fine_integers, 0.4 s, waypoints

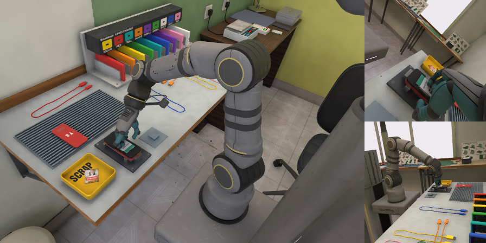R 375 63 26, -9 2 -100, 1 100 2, 21, tips 13 15 90, 14 62 86, 5 37 62. Base. Camera 10 416 586, 35 -65 -67, -82 -56 11
37507,6266,2602,-137,-30558,-281,2127,1321,1534,9029,1442,6173,8613,542,3669,6211,0,0,0

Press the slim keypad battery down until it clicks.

37397,6068,3528,-118,-30527,3,2296,1316,1545,9021,1232,6580,9566,543,3616,6232,-10,-1,-2
